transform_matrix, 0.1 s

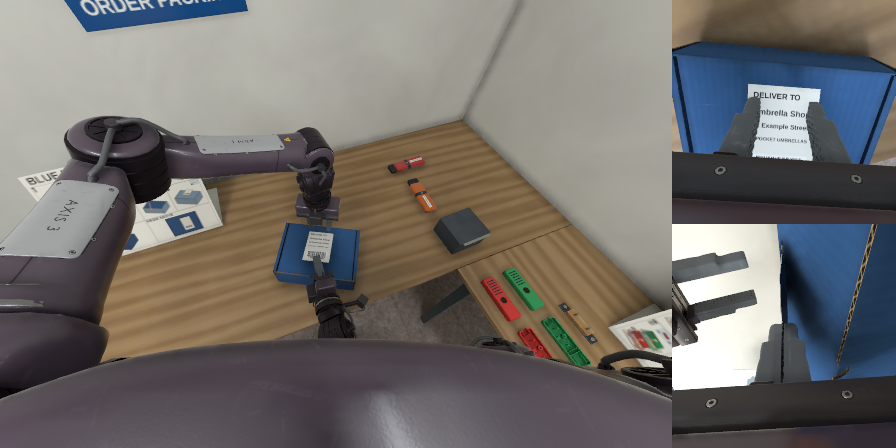R 408 54 114, 94 26 -20, -21 2 -98, 0. L 511 47 139, 3 0 -100, -12 -99 0, 40. Base. Head 0 57. Camera 125 0 755, 54 0 -84, 0 -100 0
right matrix: 0.251 -0.211 0.945 0.408 -0.965 0.025 0.262 0.054 -0.079 -0.977 -0.197 0.114; gripper: 0.000
left matrix: 0.992 -0.123 0.035 0.511 -0.123 -0.992 -0.002 0.047 0.035 -0.003 -0.999 0.139; gripper: 0.040
base: 0.000 0.000 0.000
head: 0.001 1.002

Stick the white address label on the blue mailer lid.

right matrix: 0.251 -0.212 0.945 0.405 -0.965 0.024 0.262 0.054 -0.078 -0.977 -0.198 0.104
left matrix: 0.992 -0.122 0.035 0.500 -0.122 -0.993 -0.002 0.049 0.035 -0.002 -0.999 0.120
